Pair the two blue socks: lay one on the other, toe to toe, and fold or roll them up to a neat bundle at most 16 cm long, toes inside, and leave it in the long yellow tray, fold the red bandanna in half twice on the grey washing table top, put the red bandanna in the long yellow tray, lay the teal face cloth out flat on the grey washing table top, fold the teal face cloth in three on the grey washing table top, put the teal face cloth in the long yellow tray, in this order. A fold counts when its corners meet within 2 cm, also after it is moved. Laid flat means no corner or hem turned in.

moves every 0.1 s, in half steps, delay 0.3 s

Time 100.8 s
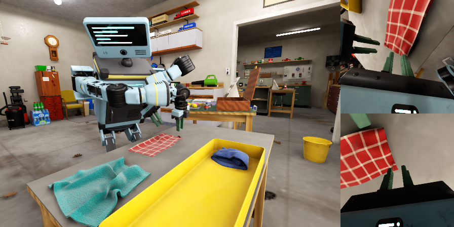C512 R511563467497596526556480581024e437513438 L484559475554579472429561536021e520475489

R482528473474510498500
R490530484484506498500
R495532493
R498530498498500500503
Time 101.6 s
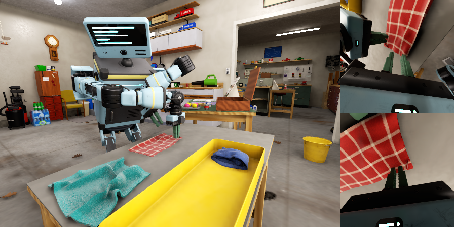C512 R506573459501600501563498578011e433514433 L484559475554579472429561536021e520475489

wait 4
R500504500
hold
hold
R500506500
R502506500500500500506
R504506503
R503506505500500500510
R503506506
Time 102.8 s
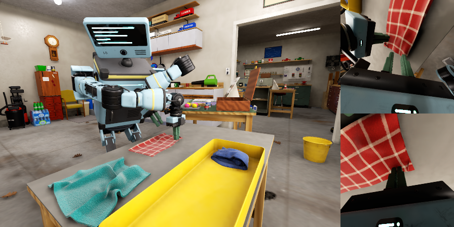C512 R506575459502600501563498578004e433515433 L484559475554579472429561536021e520475489

R505506507500500500508
R505506507
R505504507502500500507 L500500500
R505506507
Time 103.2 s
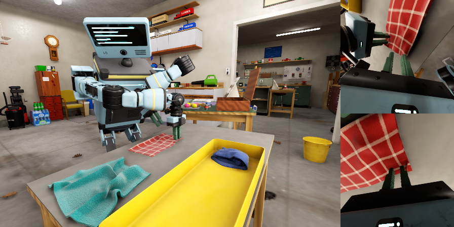C512 R507575460502600500563499578017e434515434 L484559475554579472429561536021e520475489

R503506505
R501506504500500500497
hold
hold
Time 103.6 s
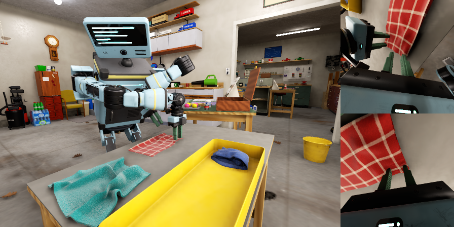C512 R508575461502600501563498578032e435515436 L484559475554579472429561536021e520475489

hold
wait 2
R502496502
R502484502502500500503
R500466500
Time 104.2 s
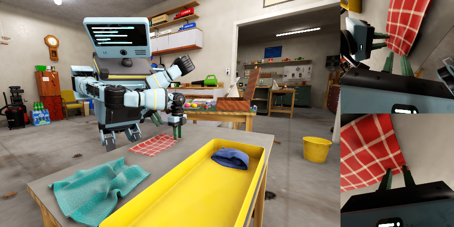C512 R508575461501600500563499578029e435515436 L484559475554579472429561536021e520475489

R500454500
R500458500
R500468500
R500484500
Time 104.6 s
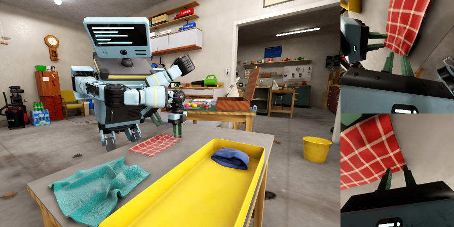C512 R509571462501600501563498578032e435513436 L484559475554579472429561536021e520475489

hold
hold
hold
R492498485500498500495
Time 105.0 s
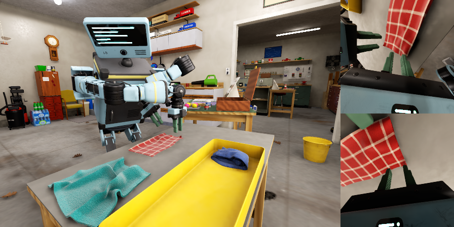C512 R509564462501600501563498578032e435510435 L484559475554579472429561536021e520475489

R480496467500496500486
R466494443500496500500
R452492423500494502491e447492446 L500500498502502500497
R444494409500492502500e438490441 L506500489508510501497
R443498405500492502492e433494444 L514502476514518502497
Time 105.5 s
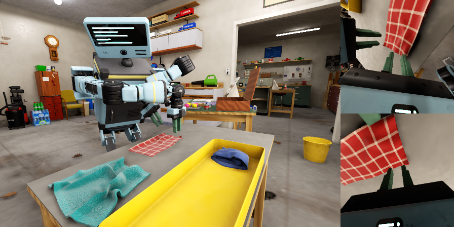C512 R507564458501600501562498579018e433510432 L484559475554579472429561536021e520475489

R441504405502492502500e432500450 L526502459526530504500
R443506405500492500500e433500456 L535502448534544505495
R444512409500492500500e437502463 L539504453537554507500
R449512416500492502500e443504472 L539506465539558510500
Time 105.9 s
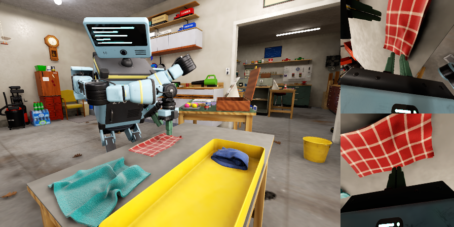C512 R496563440501600501558499582000e421508420 L485559472551581473432558544015e522474491

R460510436500494502500e460502480 L539506481537562509500
R476508458500496500500e473500488 L537508495535564511491
R489504480 L534510505533564513500
L533512509528564514500
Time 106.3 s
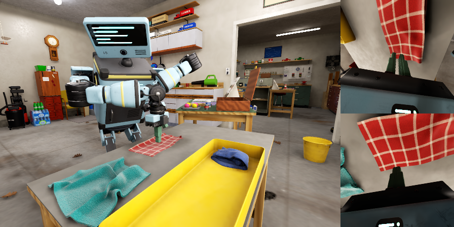C512 R484565420500600501552499585000e407509412 L493560463538590480453538580009e533470501

L531516508526566516500
L531516506524566517500e529516538
L531516498520564519500e524518532
L529516494516560518500
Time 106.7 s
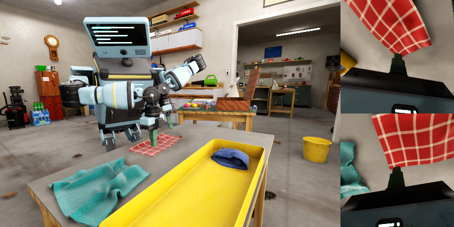C512 R480566414500600501551499586000e403509410 L501562463521597488494513599000e542471512

R500500500 L521514493510546514500
L513508494505528509500
L506504497503514505500
L504502499502506500500
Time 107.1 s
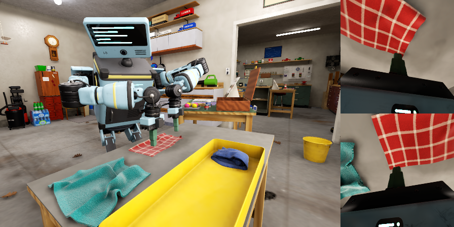C512 R480566414500600501551499586000e403509410 L508566463504600498539501592000e547476519

hold
L500500500
L500500500500500500500
hold
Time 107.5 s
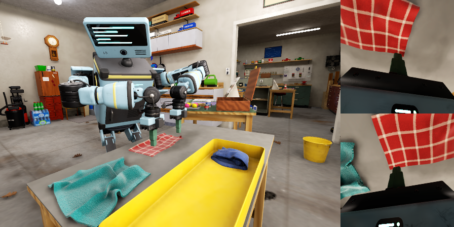C512 R480566414500600501551499586000e403509410 L510567463499600501551500586000e548478520

hold
R500508500 L500508502
R500516498 L500516502
R500528498 L500528502
R500534498 L500534500
R500532498 L500532500e497514490
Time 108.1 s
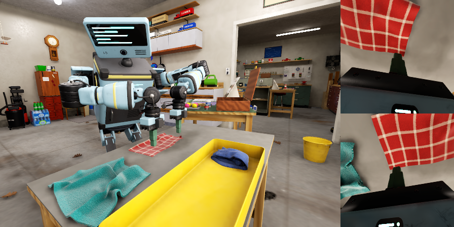C512 R480566414500600501551499586000e403509410 L510568463500600500551500586000e548479520

R500524498 L498524502e497508492
R500516500 L498516500e501508496
R500510500 L500510500e500506498
Le498500498
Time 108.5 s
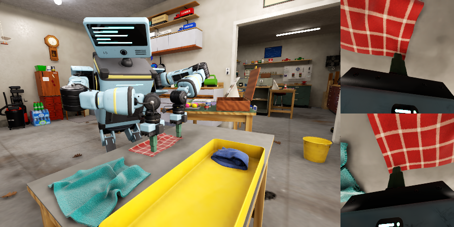C512 R480573414500600501551499586000e404513411 L510574463499600501551500586000e548482518

hold
R500502500
hold
hold
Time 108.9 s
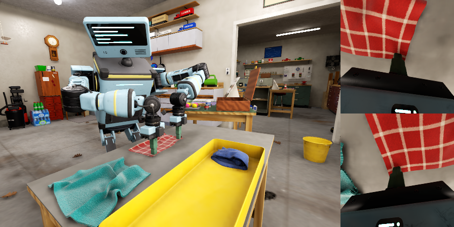C512 R480575414500600501551499586000e404513411 L509576463500600500551500586000e548483517

R500504500
R500506500
hold
L500506500
hold
R500508500
R498508500 L502506502
R496506497 L503506505
R497506495 L503506505
R497508494 L503504506
R497508494 L505506507
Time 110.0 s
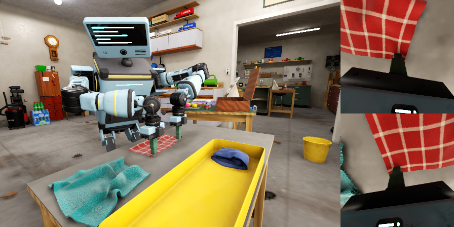C512 R480575414500600501551499586000e404514411 L509576463500600500551500586000e548483517

R495506493 L505506507
hold
R497508495
hold
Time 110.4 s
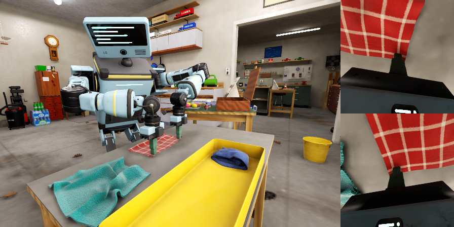C512 R480575413501600501551499586000e403514411 L510576464499600500551501586000e549483518

R497508495
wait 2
R499506496 L502504502
R498504498 L502502502
R498496498 L500494500
R500482500 L498480498502500500510
R501466504500506500500 L493464491500500500508
R501458508500516500510 L487454480500500500527
R496464516498536500509 L470456455502500502500
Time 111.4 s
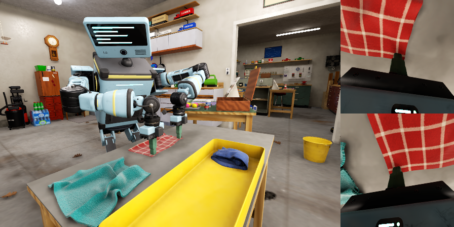C512 R480574413500600501551499586000e403514411 L510575464499600501551500586000e549483519

R493474523498554498509 L455466431503502505535e462492440
R492484529498570498500 L445484416505502505500e448504422
R491490533498578498509 L441496413503500506507e444516422
R491494535499582496500 L453504433503500505500e452520439
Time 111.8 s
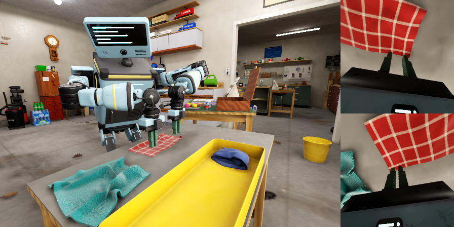C512 R479566416501600500567499574008e402511410 L505566457498600501551500586036e547479516

R491494535501582496507 L470506455e469514461
R499492548501580494500 L479504475e479510475
R505488553497578495507 L484504488504502499500e481502477
R505486553496576497500
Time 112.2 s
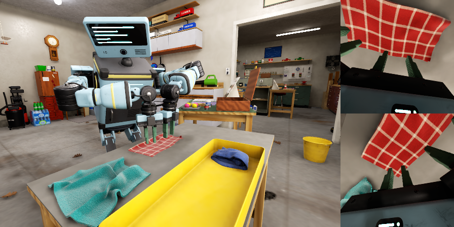C512 R476565421503600499597497524028e399511409 L496565441494600503552500586050e536481501

R503486551496574497508
R503488551496574499500e521500507
R503488551496574497505
R499490550497572495500
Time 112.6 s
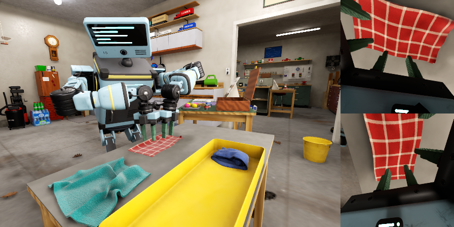C512 R474564428508600500592493461042e396516409 L495565439491600500552505585050e537482501

R497492548497572494500
R496496546497572494500
R493500537499574494500
R491504535503578494500 L502500502
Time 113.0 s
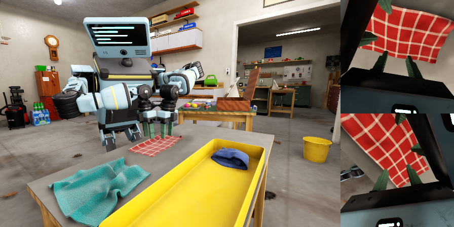C512 R473563437510600497553493415049e396519410 L494565439492600501553504585050e536482500

R491504535505580493500e507512507
R491504533505578491500e506502503
R492504529505572491500e505506505
R493504523505554495500e504500501
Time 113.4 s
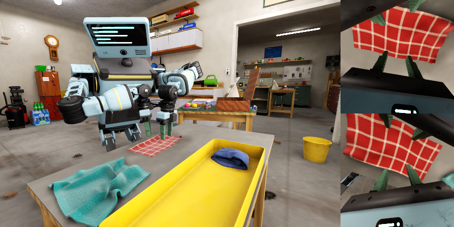C512 R471563446512599493497493400049e399524412 L494566439494600504552500585050e534482498

R496502514505534497500e505486497
R497502508502516498500e501488496
R497500504502506498500
R500500500500502500500
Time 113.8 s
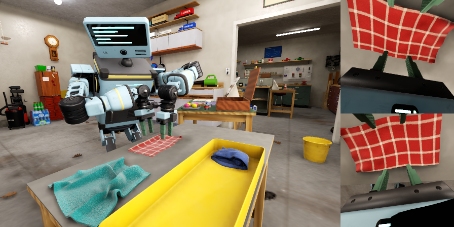C512 R469564451514599490452498412049e400525413 L494566439494600504552499585050e533482498

hold
R502500500500500500500
hold
R500502500 L500502500
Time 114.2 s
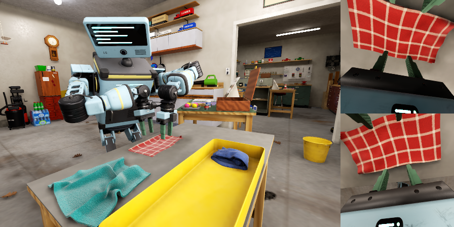C512 R469564452514599490448499415049e400523413 L494566439494600504552499585050e533482498

R500510498 L500510500
R503520496 L502520498500498502500
R505532493 L503532496502498502500
R505540493500498500500 L503540496
R503536494 L500536498500500502500
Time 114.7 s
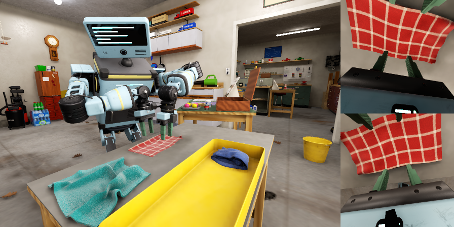C512 R469565452514599491448499415049e400524413 L494567439494600504552499585050e533483498

R501526496 L500528500
R500518498 L500518500
R500510500 L500512500
R500504500
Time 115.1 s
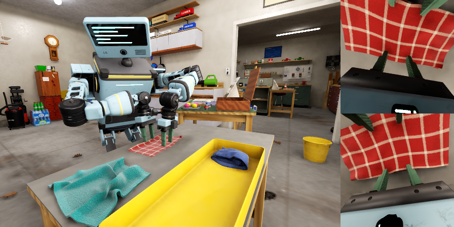C512 R470573450514599491449499414049e399527414 L494574438493600505551500586050e533488497

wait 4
R500504498
hold
R502506500
R500506498500500500490 L498506498502500500490
R499506496 L499506496
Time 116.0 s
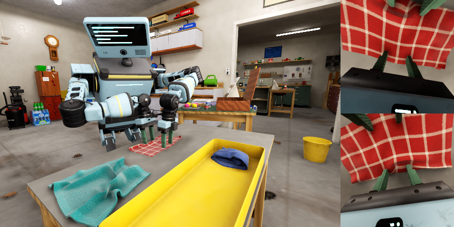C512 R470575450514599491449499414049e398529414 L494576438493600505551500586050e533490496

R497506492500500502490 L497506494500500500490
R495506489 L495506493500500500490
R493506489500500500490 L493506491500500500490
R493506489 L493506491500500500490
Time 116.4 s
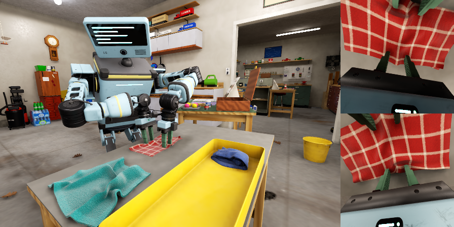C512 R470575450514599491449500414033e398529414 L494576438493600505551499586039e533490496

R493506489498500500490 L493506489500500500490
R494506487498500502490 L495506491502500500490
R493506489500500502494 L493506491502500500491
R494506487500500500494 L493506491500500500494
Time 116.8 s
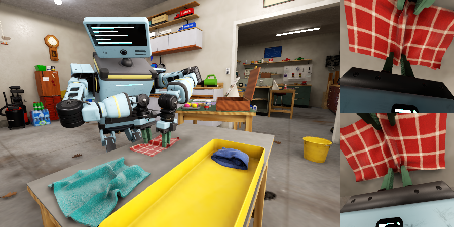C512 R469575448514599491449500414015e396528413 L493576436493600505551500586019e532490495

R493506489500500500500 L495506491500500500494
R495506491 L495506493500502500495
L497506495500502502495
hold
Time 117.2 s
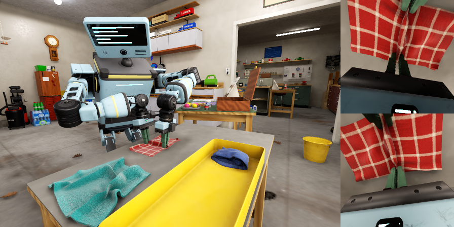C512 R468575446515599491449500414005e394528412 L492576434493600505551499586010e530491493

hold
R498500498500500500497 L500500500500500500504
R498494498 L500494500
R500482498 L500482498
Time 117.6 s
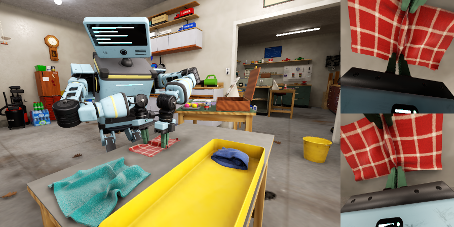C512 R468575445514599491449500414005e393528412 L491576433493600505552500586009e529492493

R500470500 L500470500
R498464502 L502466500
R498466502500500500504 L502468498
R500476500 L502476498500498500500
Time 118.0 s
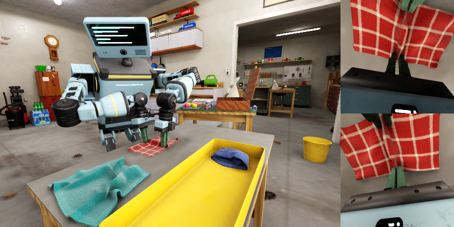C512 R467572445514599491449500414003e393527412 L491573433493600505552500586010e530491493

R500486500 L502484500
R500492500 L500492500
hold
hold
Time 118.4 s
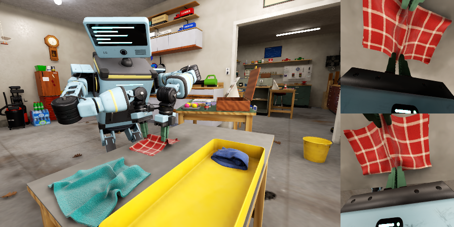C512 R467566445515599491449500414003e394524411 L492567433493600505551500586010e530487494

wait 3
R500506502500500500490 L500504500500500500490
R500512500 L500510500
R500520500502500498500 L500520500e497506495
R500528498505500497500 L500528500e495510493
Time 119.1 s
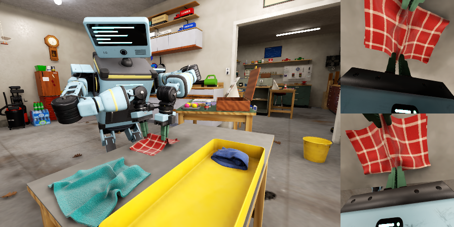C512 R467565445515599491449500414003e394524411 L492567433493600505551500586010e530487494

R500530498505500497500 L498532500e497516495
R502528500505500497500 L498530500e497518495
R502524500 L500524502e498512498
R500518498502500500500 L500514502
